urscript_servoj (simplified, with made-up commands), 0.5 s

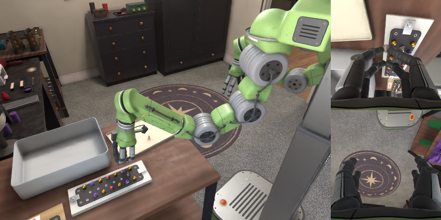R joints -11 -52 91 80 105 164 26, 362 -141 61, 0 0 -100, 0 100 0, 126, tips 18 -74 147, 18 74 147, -18 74 147, -18 -74 147. L joints 56 7 41 79 112 150 49, 338 619 69, 4 25 -97, -98 17 0, 8, tips 18 12 146, 18 -12 146, -18 -7 146, -18 6 146. Torso joints 625. Base. Camera -209 836 705, 63 -51 -59, -65 -76 -4
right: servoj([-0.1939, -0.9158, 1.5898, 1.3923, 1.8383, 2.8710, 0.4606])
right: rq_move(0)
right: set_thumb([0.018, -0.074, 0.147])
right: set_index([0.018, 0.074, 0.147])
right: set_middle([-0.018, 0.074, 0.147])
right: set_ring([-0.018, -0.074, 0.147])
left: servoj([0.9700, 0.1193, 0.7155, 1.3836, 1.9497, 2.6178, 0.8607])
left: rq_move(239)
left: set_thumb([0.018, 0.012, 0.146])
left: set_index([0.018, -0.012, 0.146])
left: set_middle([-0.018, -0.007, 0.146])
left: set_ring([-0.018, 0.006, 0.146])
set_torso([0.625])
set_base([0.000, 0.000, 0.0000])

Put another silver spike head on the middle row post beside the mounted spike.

right: servoj([-0.1925, -0.9148, 1.5894, 1.3910, 1.8385, 2.8702, 0.4597])
left: servoj([1.1062, 0.2250, 0.6182, 1.3405, 2.1057, 2.4906, 0.7972])
left: rq_move(255)
left: set_thumb([0.018, 0.007, 0.144])
left: set_index([0.018, -0.004, 0.143])
left: set_middle([-0.018, 0.000, 0.143])
left: set_ring([-0.018, -0.001, 0.143])
set_base([0.000, 0.000, -0.0003])
